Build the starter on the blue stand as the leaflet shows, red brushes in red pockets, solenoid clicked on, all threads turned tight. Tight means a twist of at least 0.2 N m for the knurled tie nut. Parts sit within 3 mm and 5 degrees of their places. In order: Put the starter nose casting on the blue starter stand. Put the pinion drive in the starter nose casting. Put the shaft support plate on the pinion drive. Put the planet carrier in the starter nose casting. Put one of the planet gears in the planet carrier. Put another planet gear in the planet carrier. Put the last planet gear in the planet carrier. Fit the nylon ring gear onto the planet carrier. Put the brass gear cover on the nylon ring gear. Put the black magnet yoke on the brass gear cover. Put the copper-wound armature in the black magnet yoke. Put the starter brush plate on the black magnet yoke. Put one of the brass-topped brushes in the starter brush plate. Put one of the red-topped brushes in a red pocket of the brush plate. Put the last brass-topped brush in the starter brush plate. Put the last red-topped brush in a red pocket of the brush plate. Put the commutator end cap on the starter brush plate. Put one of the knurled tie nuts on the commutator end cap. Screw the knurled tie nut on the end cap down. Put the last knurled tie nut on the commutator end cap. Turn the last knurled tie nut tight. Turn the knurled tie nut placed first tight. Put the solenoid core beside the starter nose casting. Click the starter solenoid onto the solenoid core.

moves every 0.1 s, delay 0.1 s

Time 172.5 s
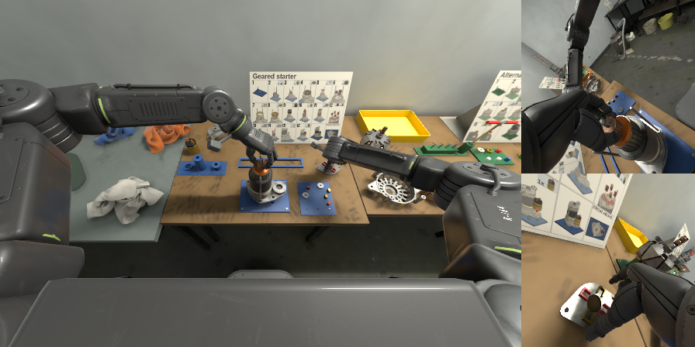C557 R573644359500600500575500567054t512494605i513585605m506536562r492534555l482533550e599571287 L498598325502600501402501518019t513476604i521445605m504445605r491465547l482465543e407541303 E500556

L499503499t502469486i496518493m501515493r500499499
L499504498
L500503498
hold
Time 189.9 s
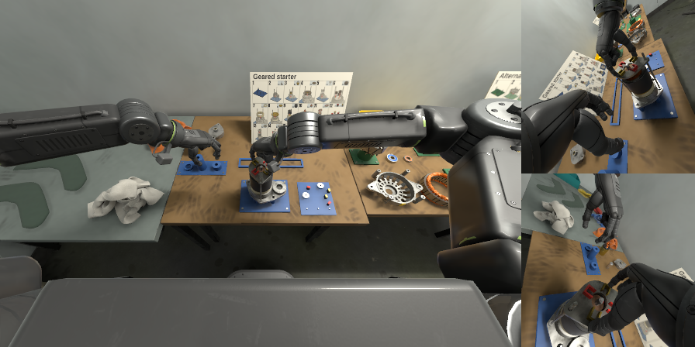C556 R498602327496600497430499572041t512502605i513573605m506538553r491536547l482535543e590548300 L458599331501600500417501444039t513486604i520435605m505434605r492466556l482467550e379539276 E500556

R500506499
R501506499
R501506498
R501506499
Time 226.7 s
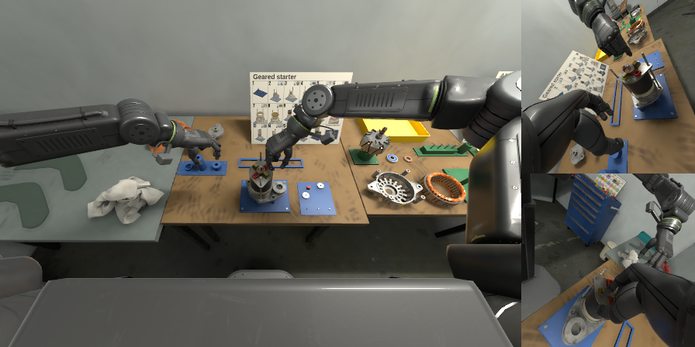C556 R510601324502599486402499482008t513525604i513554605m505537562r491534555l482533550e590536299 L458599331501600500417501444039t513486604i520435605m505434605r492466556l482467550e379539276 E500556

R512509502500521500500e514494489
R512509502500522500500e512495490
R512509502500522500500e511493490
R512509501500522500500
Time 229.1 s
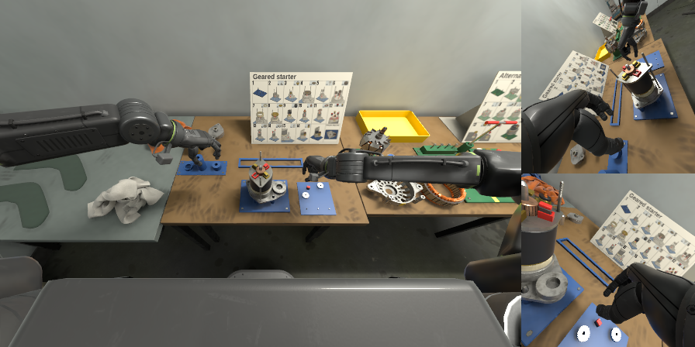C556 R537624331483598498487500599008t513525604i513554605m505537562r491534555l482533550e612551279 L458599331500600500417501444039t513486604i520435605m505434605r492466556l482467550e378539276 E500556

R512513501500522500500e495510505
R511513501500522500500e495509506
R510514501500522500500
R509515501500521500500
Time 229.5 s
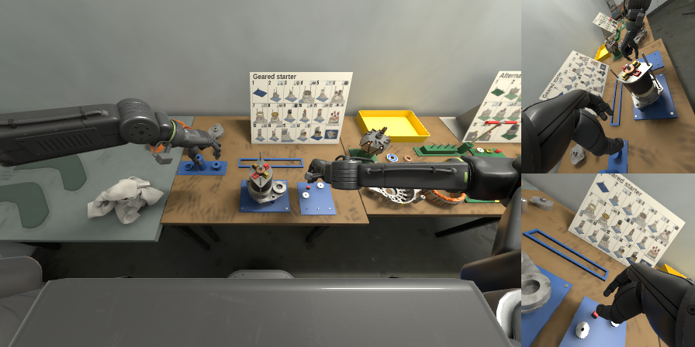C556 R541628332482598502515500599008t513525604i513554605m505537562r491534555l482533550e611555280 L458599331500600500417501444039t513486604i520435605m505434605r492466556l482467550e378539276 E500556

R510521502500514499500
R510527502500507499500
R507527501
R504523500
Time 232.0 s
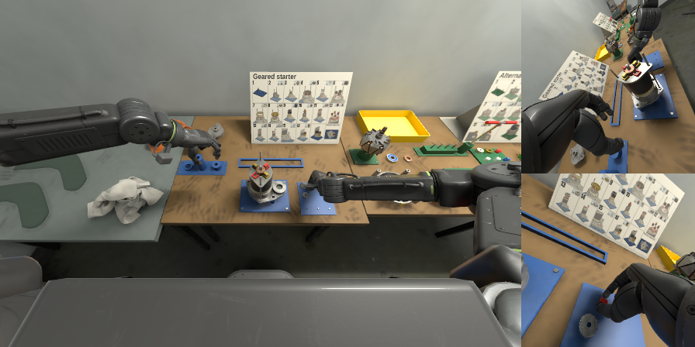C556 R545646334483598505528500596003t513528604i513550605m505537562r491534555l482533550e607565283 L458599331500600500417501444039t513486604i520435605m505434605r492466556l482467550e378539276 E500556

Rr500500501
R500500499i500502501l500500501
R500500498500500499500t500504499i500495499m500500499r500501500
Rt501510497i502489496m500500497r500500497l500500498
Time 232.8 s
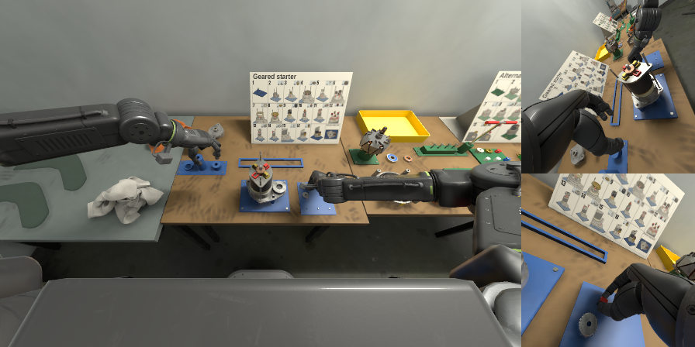C556 R545646333484599505528500596002t513529604i514549606m506537562r492534555l482532550e606565283 L458599331500600500417501444039t513486604i520435605m505434605r492466556l482467550e378539276 E500556

R499490499t501511496i502489495
R498479499500499500500t501512496i502489496m500500497r500500497l501500498
R491469497500495500500m500500497l500500498
R483462495500490500500r500500498l500500498
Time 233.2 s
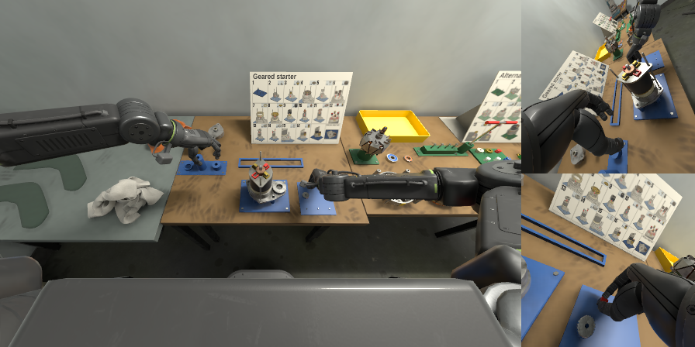C556 R545642333484599505527500596000t513530604i514547605m505537559r492534553l483533547e607564283 L458599331500600500417501444039t513486604i520435605m505434605r492466556l482467550e378539276 E500556

R474460494500484500500m500500497r500500498l500500498e499479506
R469461493500480500500e498477508
R467462492500478500500m500500498r500500498l500500498e495476510
R466462492499478500500m500500498r500500498
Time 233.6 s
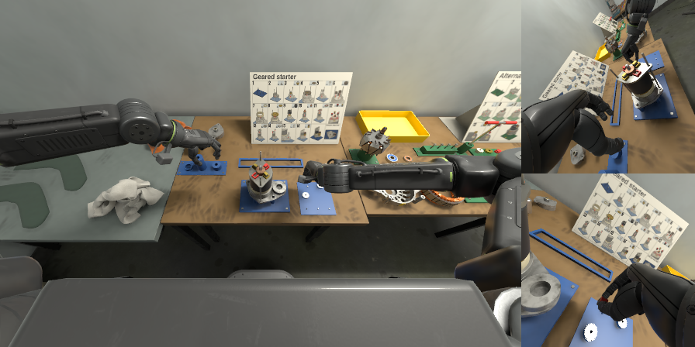C556 R536629331483599502508499600000t512531604i514547605m505537555r492533550l482533545e608557284 L458599331500600500417501444039t513486604i520435605m505434605r492466556l482467550e378539277 E500556

R466462492499478500500
R466462492500478500500
R465463492500478501500m500501498r500501499l500501499
R465463492500478501500
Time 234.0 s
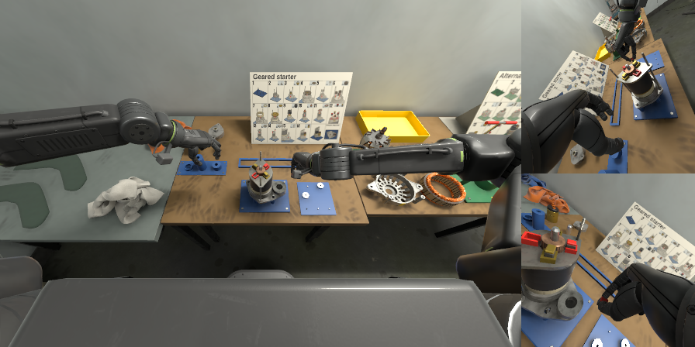C556 R523615329484599497481500598000t512531604i514547605m505537554r492533549l482533544e605549288 L458599331500600500417500444039t513486604i520435605m505434605r492466556l482467550e379539276 E500556

R465463491500479500500
R466462492500479500500e483470513
R466462491500478500500t503511497r500501499l500501500
R466462492500478501500
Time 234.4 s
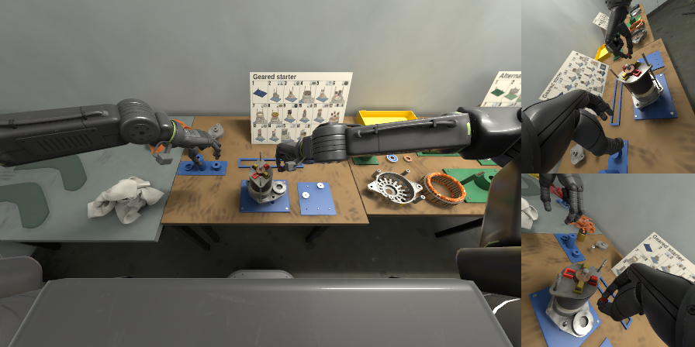C556 R511602326485599493456500590000t512531604i514547605m505538552r492534548l482534543e600541292 L458599331500600500417500444039t513486604i520435605m505434605r492466556l482467550e379539276 E500556

R464464491499478501500
R464470492499479501500
R469493492500485500500t501511496r499501499
R478519494500491500500e479509515
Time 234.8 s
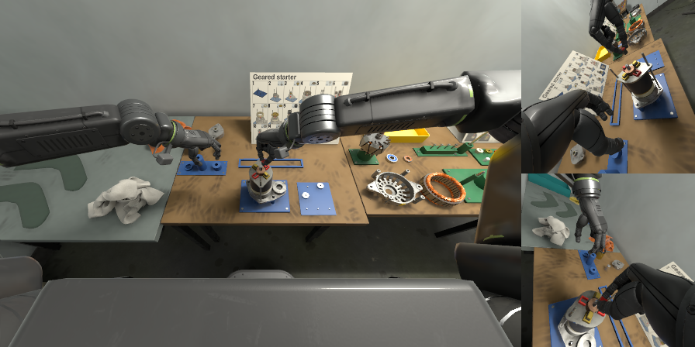C556 R498591324487599489434500575000t514531604i514547605m505538552r492535547l482535543e593531296 L458599331500600500417500444039t513486604i520435605m505434605r492466556l482467550e379539277 E500556

R488531496e486517512
R496528498e494516507
R500518498
R501509498
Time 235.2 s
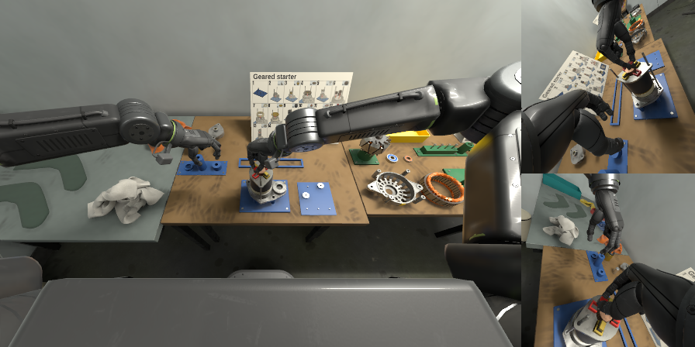C556 R494600323488599488430501571000t513531604i514547605m505538552r491536547l482535543e588534301 L458599331501600500417501444039t513486604i520435605m505434605r492466556l482467550e379539276 E500556

hold
R501501499
hold
hold
hold
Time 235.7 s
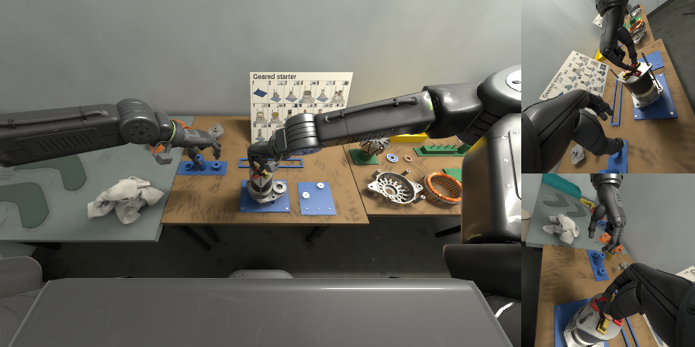C556 R494601323488599488430500571000t513531604i514547605m505538552r491536547l482535543e587536301 L458599331501600500417501444039t513486604i520435605m505434605r492466556l482467550e379539276 E500556

hold
R500500499502502501500
R500500499502503502500
R500500499502503502500
R500499499
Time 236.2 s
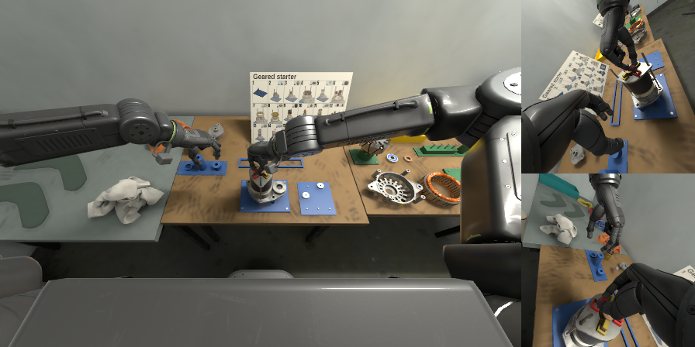C556 R494601323486599490432498573000t513531604i514547605m505538552r491536547l482535543e588537301 L458599331501600500417501444039t513486604i520435605m505434605r492466556l482467550e379539276 E500556

hold
hold
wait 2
R501499498501500499500
R501501498
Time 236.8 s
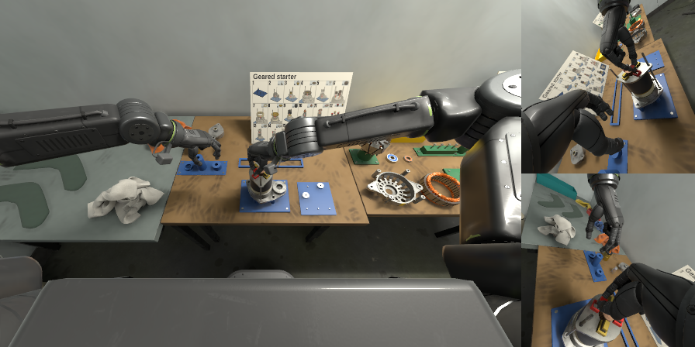C556 R494601323486599491432497574000t513531604i514547605m505538552r491536547l482535543e588537301 L458599331501600500417501444039t513486604i520435605m505434605r492466556l482467550e379539276 E500556

R500503498
R500505499
R500506499
R501507499
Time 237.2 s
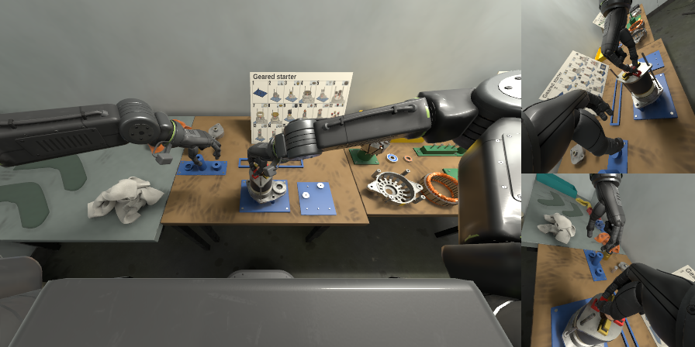C556 R494603323487599491432497574000t513531604i514547605m505538552r491536547l482535543e588538301 L458599331501600500417501444039t513486604i520435605m505434605r492466556l482467550e379539276 E500556

R501507498t500511496
R501506499
R500504499
R500502499
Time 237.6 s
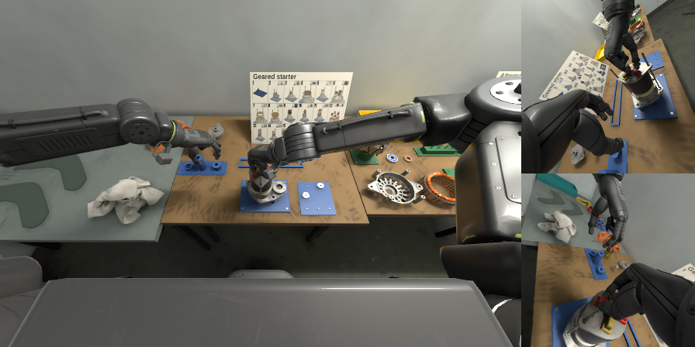C556 R494605323487599491432497574000t512531604i514547605m505538552r491536547l482535543e587540301 L458599331500600500417501444039t513486604i520435605m505434605r492466556l482467550e379539276 E500556

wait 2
Rt501507497i501493497
Rt500502499i500498499
Rt500499500i500501500
R501499499t500499500i500501500
Rt500498500i500502500
Rt500497500i500502500
R500499499i500502500
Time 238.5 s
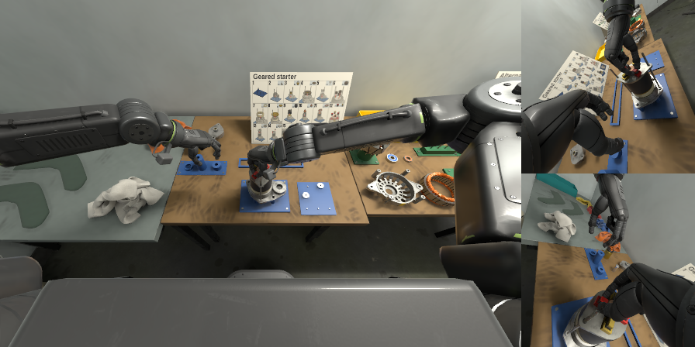C556 R494605323487599491432497574003t512528604i514550605m505538552r491536547l482535543e587540302 L458599331501600500417501444039t513486604i520435605m505434605r492466556l482467550e379539276 E500556

R500496499i499502500m500500502r500500501l500500501
R500489499i499502500m500499506r500498505l500499503
R502480499t500499500m500499504r500499504l500499502
R507470499i500501500m500499506r501498504l501498504e505477493
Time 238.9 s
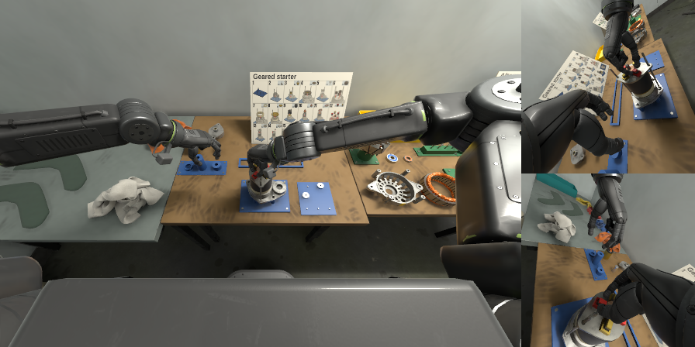C556 R494603323487599491432497574006t512526604i513552605m505537556r491535549l481534545e587540301 L458599331501600500417501444039t513486604i520435605m505434605r492466556l482467550e379539276 E500556

R515465501501499499500m500500504r500499504l500500503
R531473504502497498500m500500504
R545487506503494496500r500501503l500500501
R555497508503492495500m500500502r500500502l501500501
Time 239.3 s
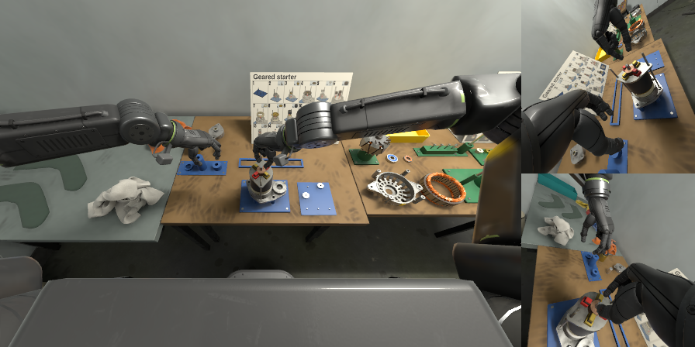C556 R501593324488599493431497572007t512526604i513553605m506537561r491533554l481534548e592532297 L458599331501600500417501444039t513486604i520435605m505434605r492466556l482467550e379539276 E500556

R558501509503492495500r500500501
R559502509504492495500e534502465
R558503509504492495500l500500501e531504465
R555504508504492495500e527507467
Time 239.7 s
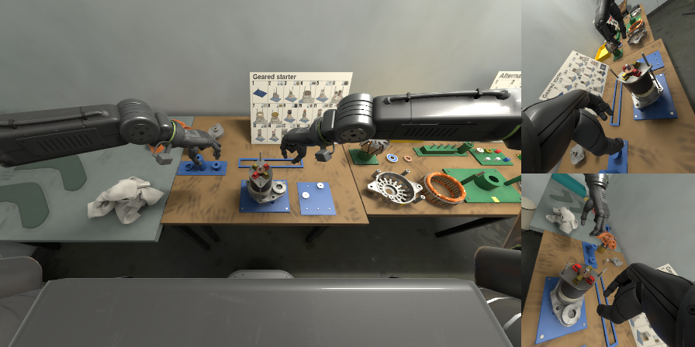C556 R521594327495600497424498565007t512526604i513553605m506536562r492534555l482534549e606532285 L458599331501600500417501444039t513486604i520435605m505434605r492466556l482467550e378539276 E500556

R549506507503493495500e522509472
R535510505l500499501
R520513503501498498500
R508511501
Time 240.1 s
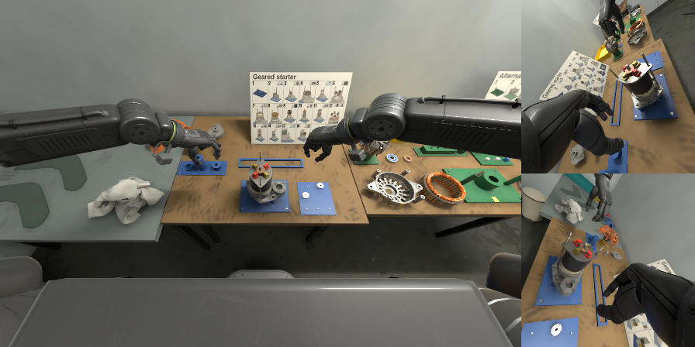C556 R536596330499600500419499559007t512526604i513553605m506537562r491534555l482533550e614534274 L458599331500600500417501444039t513486604i520435605m505434605r492466556l482467550e378539277 E500556

R502507500
hold
hold
hold
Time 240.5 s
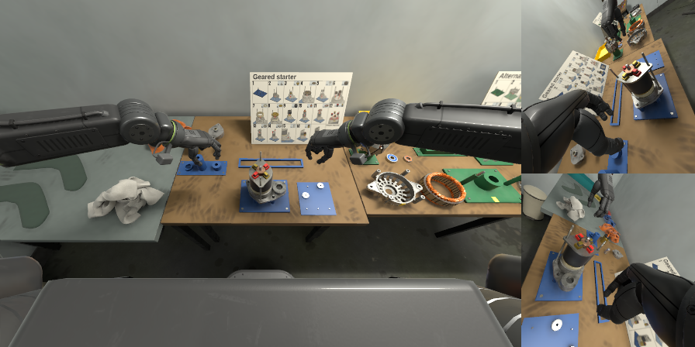C556 R538599330500600500419500559007t512526604i513553605m506537562r491534555l482533550e615536274 L458599331500600500417501444039t513486604i520435605m505434605r492466556l482467550e378539277 E500556

hold
B506500500
B517500500
B529500500
B538500500
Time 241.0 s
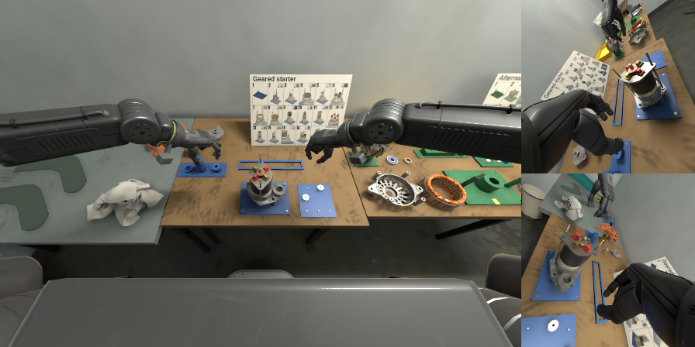C556 R538598331500600501419499559007t512526604i513553605m506537562r491534555l482533550e615536275 L458598332500600501417501444039t513486604i520435605m505434605r492466556l482467550e379539277 E500556

B545500501
B549499501
B550499500
R500499497 B548500500
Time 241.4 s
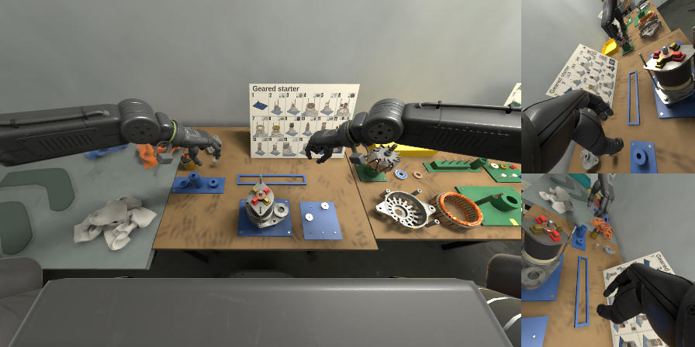C556 R538599330500600500419500559007t512526604i513553605m506537562r491534555l482533550e615536271 L458599331501600500417500444039t513486604i520435605m505434605r492466556l482467550e379539274 E500556

B542500500
B534500501
B523500501
B511500500
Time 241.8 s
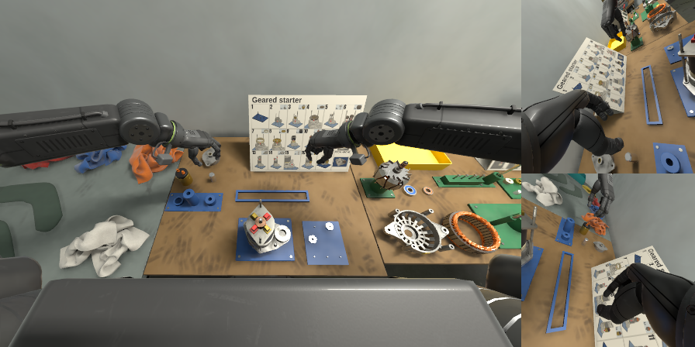C557 R538599329500600500419500559007t512526604i513553605m506537562r491534555l482533550e615536271 L458599330500600500417500444039t513486604i520435605m505434605r492466556l482467550e378539274 E500556

hold
hold
hold
hold
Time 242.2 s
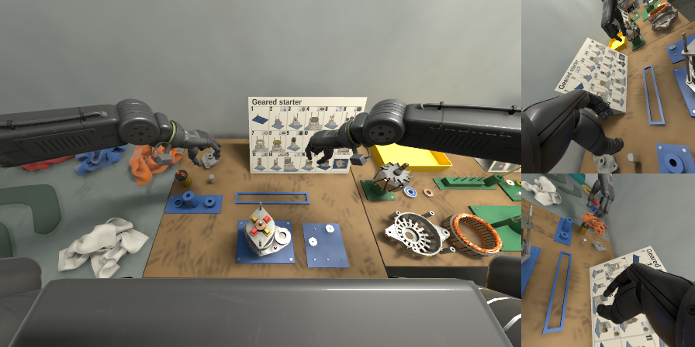C556 R538599330500600500419500559007t512526604i513553605m506537562r491534555l482533550e615536274 L458598331500600501417501444039t513486604i520435605m505434605r492466556l482467550e378539277 E500556

hold
hold
hold
hold
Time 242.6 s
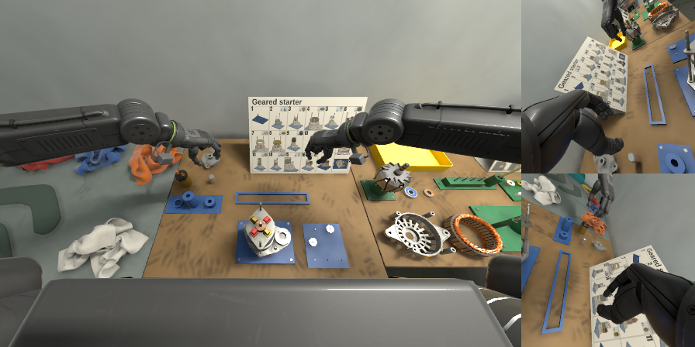C556 R538599330500600500419500559007t512526604i513553605m506537562r491534555l482533550e615536273 L458599331500600500417500444039t513486604i520435605m505434605r492466556l482467550e378539276 E500556

Lt500502501i500498501m500502500
Lt500508501i498491501m500511495
Lt499515501i496486501m499524480
Lt500518499i495483499m500526464
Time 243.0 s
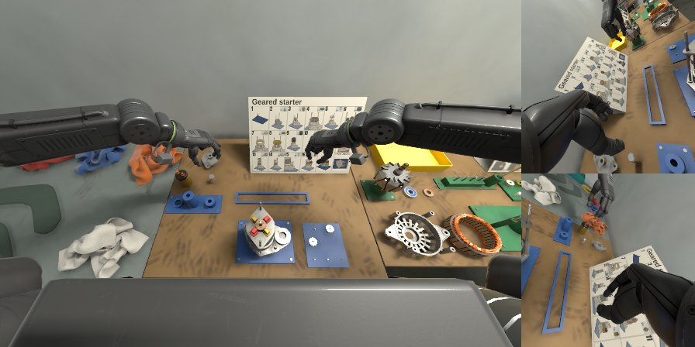C556 R538599330500600500419500559007t512526604i513553605m506537562r491534555l482533550e615536274 L458599331500600500417501444043t513490605i519429606m505441602r492466556l482467550e378539277 E500556

Lt500514499i495485498m502516467
Lt500511498i496491497m502506478
Lm500502493
Li499498499m500501496
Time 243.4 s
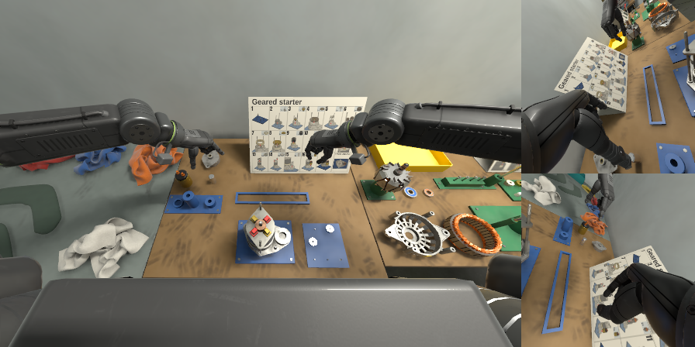C556 R538599330500600500419500559007t512526604i513553605m506537562r491534555l482533550e615536274 L458599331500600500417501444058t512508604i513414605m506463565r492466556l482467550e378539277 E500556

hold
L498504504500501500500
L496509511500503500500
L492518521500506500500
L489526530500510500500
